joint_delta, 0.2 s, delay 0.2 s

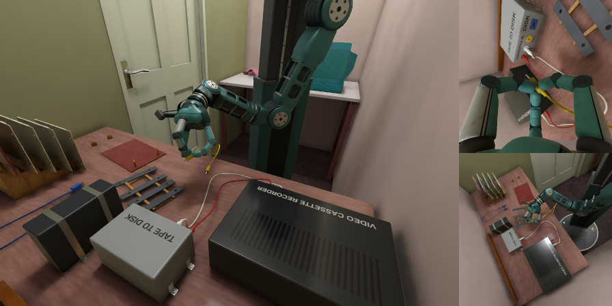R joints 94 15 103 69 -68 143, 244 -461 142, 69 -21 -69, -46 61 -65, 9, tips 0 -9 132, 13 7 136, -12 7 136. Torso joints 651. Base. Camera 716 -497 438, -82 25 -52, 29 96 1

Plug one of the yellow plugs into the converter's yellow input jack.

R410532271578691376491t500501500i489495491m510495491 B500500500
